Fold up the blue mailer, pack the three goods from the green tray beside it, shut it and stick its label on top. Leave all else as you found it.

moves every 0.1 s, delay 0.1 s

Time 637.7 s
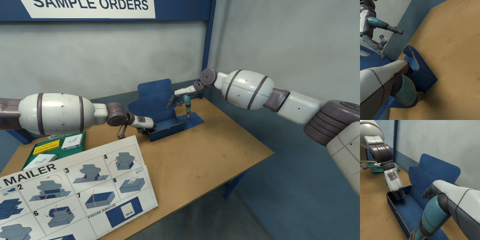C540 R501602396475595481419491558085t521486652i522629653m508554593e617555312 L449634381486594531409500459004t522451652i529427654m506427652e354533290 E503540

R525507505491517504500e519498488
R525509505490518504500
R525509506491517505500 Lt502481493i500513496m500506498
R524512506491516506500 Lt501482493i500512496m500505498
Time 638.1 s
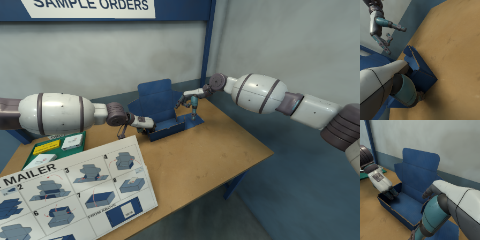C540 R511604398464590475437496577085t521486652i522629653m508554593e624555307 L449634381486594531409500459004t522451652i529427654m506427652e354533290 E503540

R523516508491516509500
R523518510492515511500
R522520512493514513500
R520519511494513512500e509519487 Lt502479492i500514495m500506497
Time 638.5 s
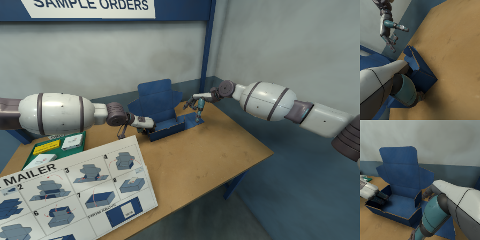C540 R520610401447581475455499589085t521486652i522629653m508554593e630562301 L449634381486594531409500459004t522452652i529427654m506427652e354533290 E503540

R513514507496508508500e505512492 Lt502480492i500513495
Lt502479492i500514495
Lt501480492i500513495
R499500500500500500500 Lt502479491
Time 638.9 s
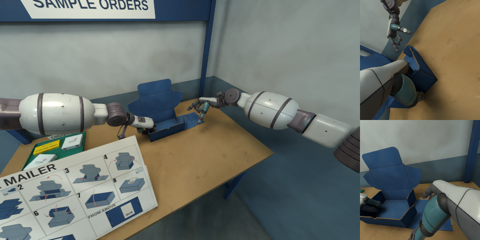C540 R523614404438574476464500593085t521486652i522629653m508554593e631566299 L449634382486594531409500459004t522452652i530427654m505428652e354533290 E503540

Lt502476490i500515494m501507497
Lt502473488i500517493m501508496
Ri500501499
Rt500496498i501507497m500502507
Rt497485493i503519491m498519531
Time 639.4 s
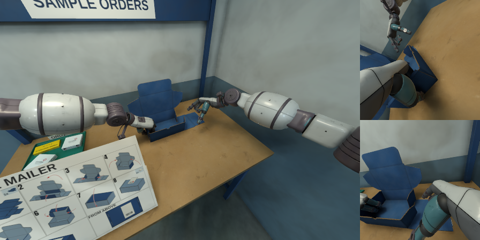C540 R523614404437574476464500593085t521486652i522628653m508554593e631566299 L449634382486594531409500458003t522451652i530428654m506428652e354533290 E503540

Rt500476485i506526484m497562546
Rt501475482i507528479m498593532
Rt498484486m499585507
Rt501493493
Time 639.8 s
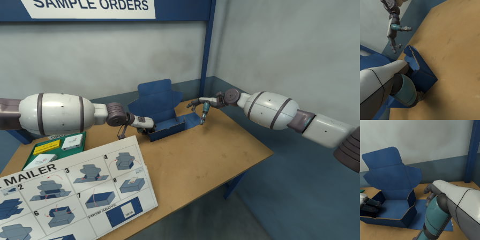C540 R523614404437574476464500593119t521460636i529654637m505628641e631566299 L449634382486594531409500458003t522451652i530428654m506428652e354533290 E503540

Rt500497496i501503496m500519492
Rt502499498
R500503502499500501500
R497512510497499507500
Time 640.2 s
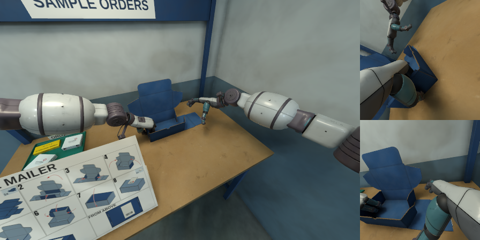C540 R523614404437574476464500593119t521456630i530660630m505660631e631566299 L449634382486594531409500458003t522451652i530428654m506428652e354533290 E503540

R493522519495498513500
R490528524494497516500
R488527523494497516500
R480524515494498514500
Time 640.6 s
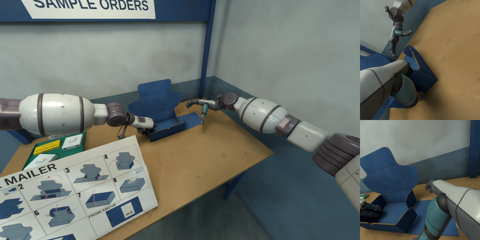C540 R520622411427561469461500592119t522456630i530660630m505660631e617582303 L449634381486594531409500458003t522451652i530428654m506428652e354533290 E503540

R473520506495499511500e469524508
R469514498497500507500e480516504
R470510493499501504500e489511501
R472504491
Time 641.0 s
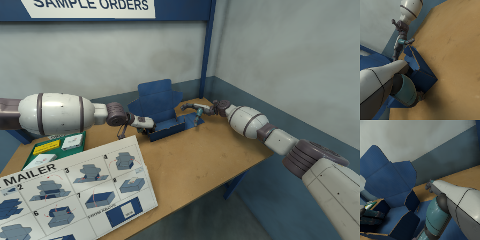C540 R509629412420548464459500591119t522456630i530660630m505660631e608590306 L449634381486594531409500458003t522451652i530428654m506428652e354533290 E503540

R475502490500500501500
R476501489
R478501490
R486500494
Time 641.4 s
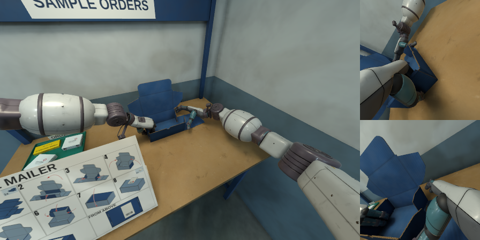C540 R499630408419547464459500591119t522456630i530660630m505660631e606592305 L449634382486594531409500458003t522451652i530428654m506428652e354533290 E503540

hold
hold
R497501500
hold
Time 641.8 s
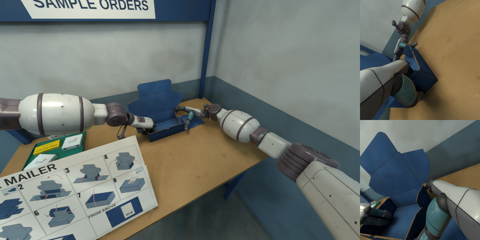C540 R497630407420547463458500591119t520455630i530660630m505660631e606592306 L448634382486594531409500458003t522452652i530428654m506428652e354533290 E503540

Rt501502501i500499501m500500501 Lt502475490i499515495
Rt501505504i500496505m500496505 Lt501489496i499507498m500504498
Rt501508508i500492508m500492508 Lt500501500i500499500m500499500
Rt501512511i500490509m500490509
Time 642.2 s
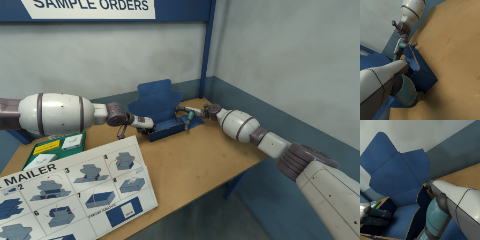C540 R497630407420547463458500591119t520455630i530658633m505658634e605592306 L448634382486594531409500458004t522453652i530428654m506428652e354533290 E503540

R497501501t501512510i500489509m500489509
Rt501510508i500496503m500489509 Lt501498499i500498500m500498500
Rt501511507i500501498m500495504 Lt501499499i500498500m500498500
R497501499500501500500t501512507m500495504 Lt501498499i500497500
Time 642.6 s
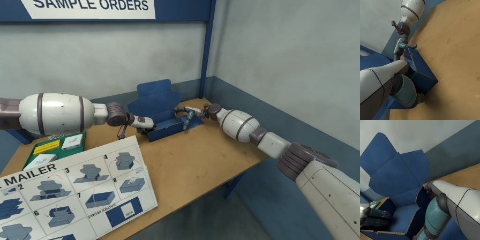C540 R497630408420547463458500591119t521464639i530650640m506646645e605592306 L448634381486594531409500459010t521457653i530426654m506426652e354533290 E503540

Rt500509506i500498501m500498500 Lm500501500
Rt500507504i499490506m500493502 Lt501496499
Rt501513505i499483508m500487502 Lt502496499m500502500
Rt501520507i499480508m500485503 Lt502495499m500502500
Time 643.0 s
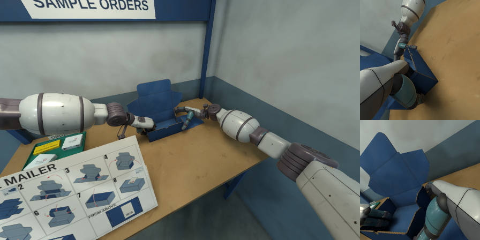C540 R497630408419547464459500591119t521470643i530648641m506644646e606592306 L449634381486594531409500459012t521457653i530424653m506426652e354533290 E503540

Rt501520508i500487505 Lm500502500
Rt500523508i500488505m500486504 Lt502494498i501500500
Rt501523508m500486504 Lm500502499
R499501500t501524507i500486506m500484505 Lm500502499
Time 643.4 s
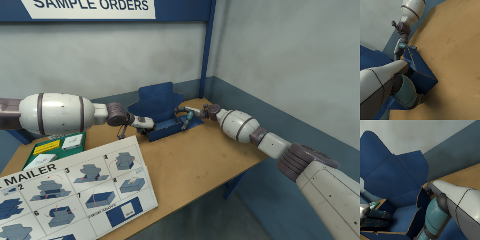C540 R497630408419547464459499591119t521474645i530642644m506642647e606592305 L449634381486594531409500459011t522457653i531424653m506427652e354533290 E503540

Rt501521507m500483505 Lt501493498
Rt500519506i500487505 Lm500502499
R498500500t500517506i500489505m500485504 Lt501492498
Rt500515505i500491504m500486503 Li500500501
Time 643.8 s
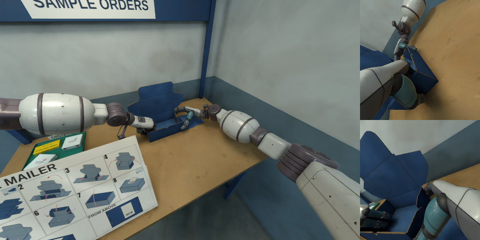C540 R496630408419547465460499592119t521475645i530641645m506641649e606593305 L449634381486594531409500459011t522457652i531424653m506427652e354533290 E503540

Rt500512504i500494503m500487503
Rt501510503i500495502m499490502 Lt501491498i499501501m500503500
Rt501508503i500497502 Lm500503499
Rt501506502i500498501m499492502 Li499500500
Rt501504501m500490502 Lt501490497
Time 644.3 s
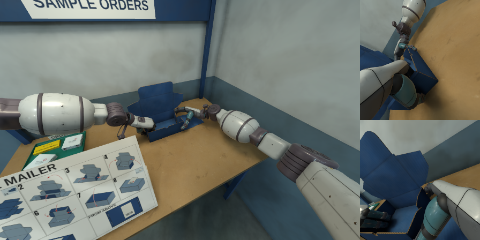C540 R496630408419547465460498592119t520475645i530643645m506641649e606593305 L449634381486594531409500459010t522456653i530425654m506428652e354533290 E503540

Rt501503501i500498501m500491503 Li500500499
Rm500490503
Rt501502501i500498501 Lm501501499
hold
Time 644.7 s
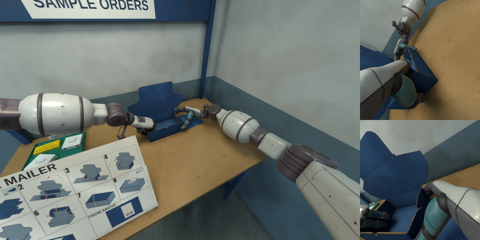C540 R496630408419547465460499592119t521475645i530644644m506641649e606593305 L449634381486594531409500459009t522455652i530425654m506428652e354533290 E503540

R499501499t501502501i500498501 Lt500496499i500497501m500496502
Lt499501500i500501501m499495503
Lt499502501
Lt499500500i500498500
Lt501486496i500504498m500503499
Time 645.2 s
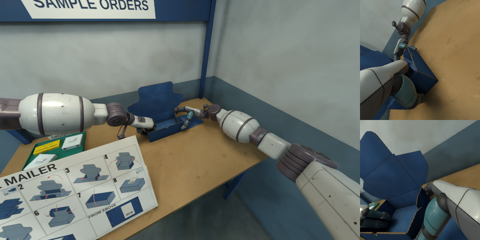C540 R496630408419547465460498592119t521474644i530644644m506641649e605593305 L449634381486594531409500459013t522458653i530426654m506424654e354533290 E503540

Lt503474490i499511495m500508496
Lt504468487i499517494m501510496
hold
Rm499491502
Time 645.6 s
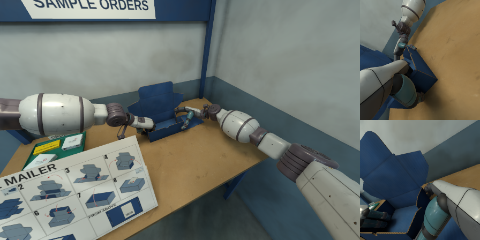C540 R497630408419547465460499592119t521474644i530644644m506641649e606592305 L448635381486594531409500458004t522453652i529429652m506429652e354533290 E503540

Rt501502501
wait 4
Rt502502501i500499500m500494501
Rt500501500m500499500
Rt500499500i500501500m500501500
Ri500501500
Rt501498498i500501499m500500499
Rt500498499i500500499m500500499
Rt502495497i500503497m500503497
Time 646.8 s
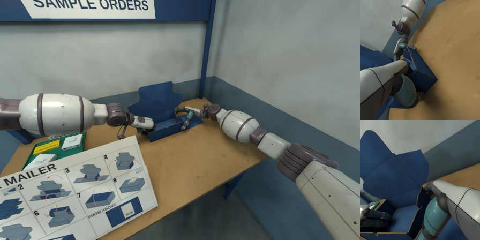C540 R497630408419547464459499591119t521472643i530646643m506644648e605592306 L449635381486594531409500459003t522452652i529428653m506429653e354533290 E503540

Rt497492495i500508493m500507493
R499500500t498491490i500511490m500507491
Rt500496492i500507494m500509492 Lt502478491i500512496m500504498
Rt502501496i500502499m500505496 Lt501482493i500509497m500503498
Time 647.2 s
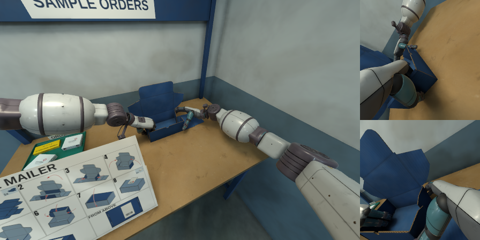C540 R496630408419547464459500591119t519461636i530655635m506650640e605592306 L449635381486594531409500459003t522452652i529428653m506429653e354533290 E503540

Rt503502498i500498502 Lt502479492i500511496m500504498
Rt504498496i500500501 Lt502476490i500514495m500505498
Rt503499500i500497501m500499501 Lt502474488i500515494m500506497
Rm500498501
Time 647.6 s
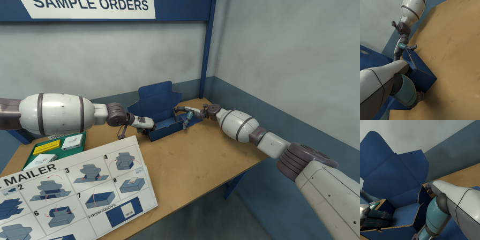C540 R496630408419547464459500591119t518465635i530656635m506654637e605592306 L449635382486594531409500458004t522452652i529428653m506429653e354533290 E503540

Rt503500501i500496502 Lt502472488i500517493m500507497
R503499502i500498501
R515498507t500502501
R527497512t500503502i500498502m500499501e504494501
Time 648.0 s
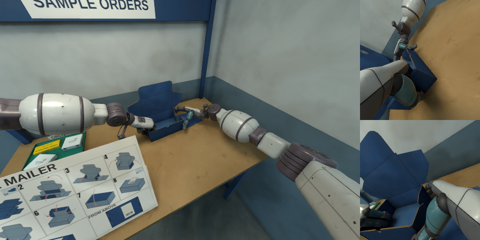C540 R497630408419547464459500591119t521463636i530654635m506652638e605592306 L449634381486594531409500458003t522452652i529428653m506429653e354533290 E503540

R534498515t501498499i500501501m500502499e505492502
R534497514i500501500
R534496511
R533490505
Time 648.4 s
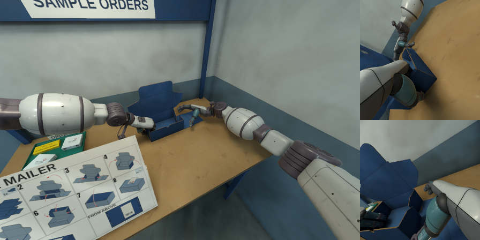C540 R510628414419547464459500591119t521463635i530654636m506654637e607589306 L449634381486594531409500458003t522451652i529428653m506429653e354533290 E503540

R529483489
R523475475501500498500
R514471470503498494500e541478482
R504470474506496490500e532470491
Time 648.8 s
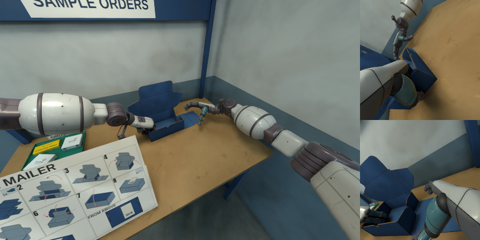C540 R521621409420549465459500591119t522462635i530654636m506654637e621584300 L449634381486594531409500459003t522451652i529428653m506429653e354533289 E503540

R493473482508494487500e519466501
R486479488509493484500
R483479492509493483500
R483479491509493483500
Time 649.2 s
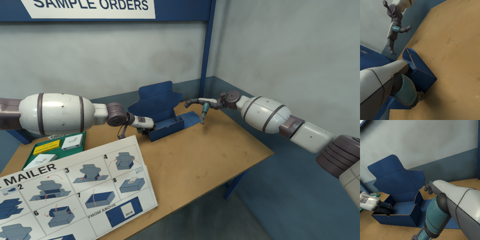C540 R519611402434567466452498588119t522462635i530654636m506654637e626570301 L449634381486594531409500458003t522451652i529428653m506429653e354533290 E503540

R483479490510493483500
R483480491510493483500
R483480491510493483500
R485483492508494485500
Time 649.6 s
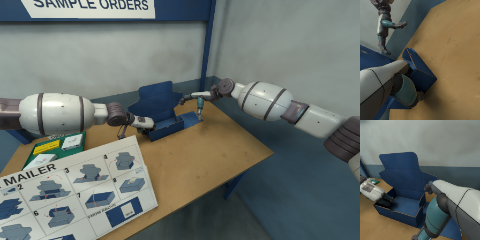C540 R513604398455584471444498583119t522462635i530654636m506654637e625557306 L449634381486594531409500459003t522451652i529428653m506429653e354533290 E503540

R492489495505496491500
hold
R501500500
hold
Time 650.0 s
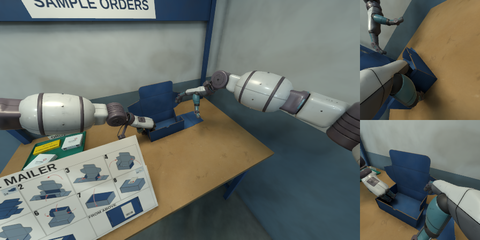C540 R511600397466591475440500580119t522462635i530654636m506654637e624552308 L449634381486594531409500458003t522451652i529428653m506429653e354533290 E503540

Ri500499501
Rt500503504i498496505m500486504
Rt500510509i495487511m500448504
Rt499517514i493483513m501413478
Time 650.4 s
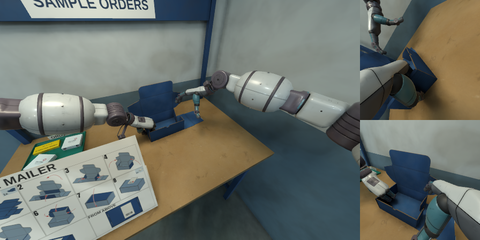C540 R511600396466590475440500580119t522464637i529652639m506646640e624553308 L449634381486594531409500459003t522451652i529428653m506429653e354533290 E503540

Rt501519513i494482511m503420455
Rt503515508i497485507m499455459 Lt501473489i500517494m501508497
Rt500508503i497493502
Ri499497501m501496490
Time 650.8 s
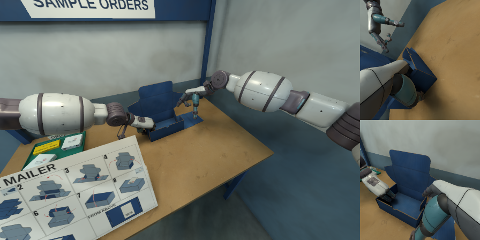C540 R511600396466590475440500580090t523484651i522631652m508557600e624553308 L449634381486594531409500459003t522451652i529427653m506429653e354533290 E503540

hold
hold
hold
R491502500503495500500t500508502i500497501e494500504
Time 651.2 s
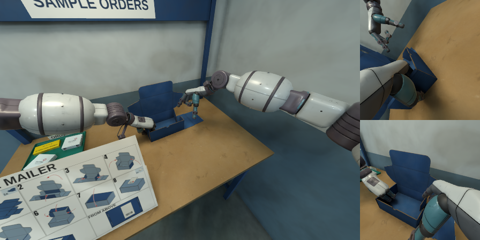C540 R511600396466590475440500580086t522486652i522630653m508555593e624553308 L449634381486594531409500458003t522451652i530427654m506429653e354533290 E503540

R482503500507489500500t500512502i500494502e488505508
R476504501508486501500t500514501i500491502e484511509
R477504502508486501500t500512500i500490501e483513509
R478503501508486501500t499510500i499490500e483510509
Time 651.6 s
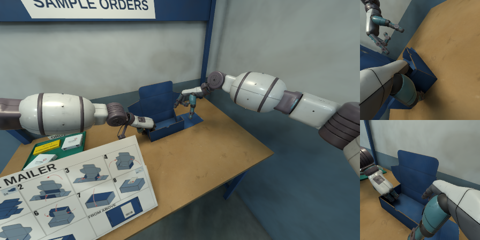C540 R504602397469592478429493570069t522499653i522622655m508554593e618556311 L449634381486594531409500458003t522451652i530427654m506429653e354533290 E503540

R479504500508486501500t499510500i499490500e483510509
R479504500508486501500t500509498i500490500
R478503501508486501500t501510492i500489499
R478504501508486501500t502511484i500490493
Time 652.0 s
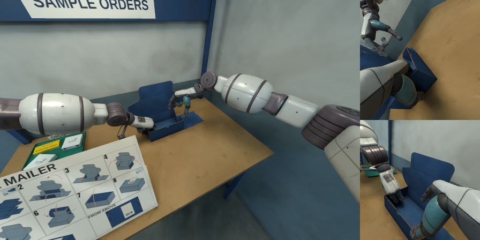C540 R495603397472594482416485553050t521511652i521609655m508554593e610560315 L449634381486594531409500458003t522451652i530427654m506429653e354533290 E503540

R478504501508486501500t502510482i501490487
R478504501508487501500t502505490i503491484 Lm500509495
R478503500508487501500t501504494i502495491e479507508
R478504500508486501500t501507497i499498506m500500498e479507507
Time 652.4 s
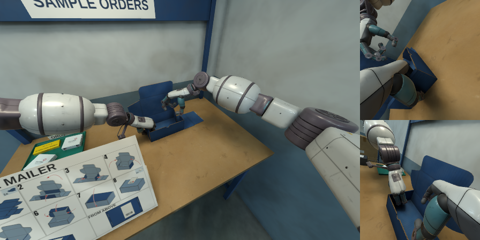C540 R486605398474596488408479533031t524523635i524594640m508554593e601565318 L449634381486594531409500458003t522451652i530428654m506429653e354533290 E503540

R478503501509486501500t500502498i500501501m501500500e478506508
R478504500508486501500t499499502i500499498m501500500e476507508
R478503500508486501500t500503502i502492494m500500498e476505508
R479504501508486501500t501512499i502485495m500499496e475505507
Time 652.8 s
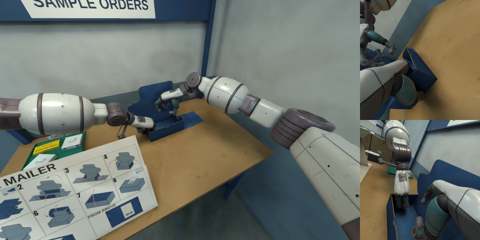C540 R477606398474596494404475511028t524525634i524593640m509554593e592567321 L449634381486594531409500458003t522451652i530428654m506429653e354533290 E503540

R479505500508487501500t502518495i503481494e475505507
R478503500508487501500t501514494i502486493m500500496e474503507
R478504500508486501500t499490501i499511499m500501504
R478504501508486501500t499484502
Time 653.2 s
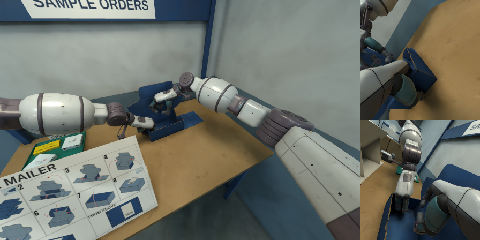C540 R468608398473596500404473489001t525542630i527574633m509554588e581569324 L449634381486594531409500458003t522451652i530428654m506429653e354533290 E503540

R478505501508486500500t499485503
R477507500508487500500
R477511498507488500500
R480517496505492500500i500501500
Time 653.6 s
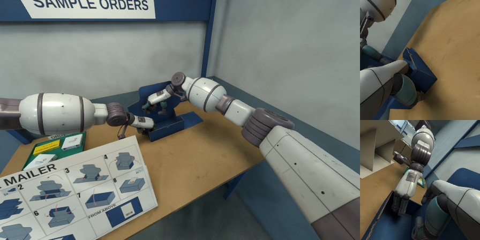C540 R459611399472596505409475468026t524526633i525590635m509555593e569571326 L449634381486594531409500458003t522451652i530428654m506429653e354533290 E503540

R485519495e489506500
R492514497
hold
hold
